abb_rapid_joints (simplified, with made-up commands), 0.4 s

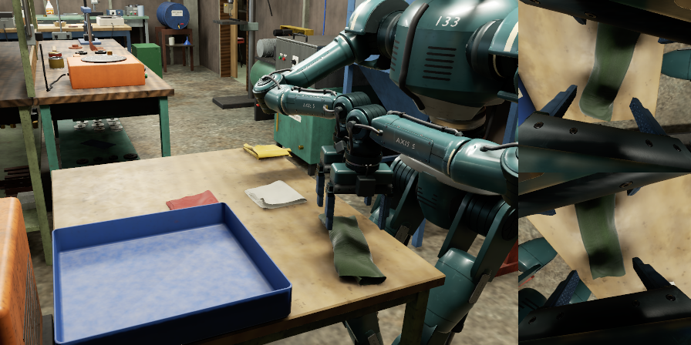R joints 60 16 -87 116 62 -98 30, 289 2 79, -1 -1 -100, 93 -38 -1, 97. L joints 60 36 -83 122 63 -92 -30, 333 100 78, 1 0 -100, -92 40 -1, 96. Torso joints 435. Base. Camera 891 757 518, -43 -83 -37, -89 45 2
T_ROB_R: MoveAbsJ [60.0,16.0,-87.2,116.2,62.0,-97.6,30.0], v10, fine, tool0;
T_ROB_R: g_MoveTo 96.5;
T_ROB_L: MoveAbsJ [59.9,36.4,-83.1,121.6,63.2,-92.5,-30.3], v10, fine, tool0;
T_ROB_L: g_MoveTo 95.8;
Set_torso [434.6];
Set_base [0.0,0.0,0.0];

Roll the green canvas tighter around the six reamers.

T_ROB_R: MoveAbsJ [59.4,14.1,-87.8,113.7,60.9,-96.7,29.6], v40, fine, tool0;
T_ROB_L: MoveAbsJ [59.2,38.4,-83.4,121.3,62.5,-91.1,-32.1], v40, fine, tool0;
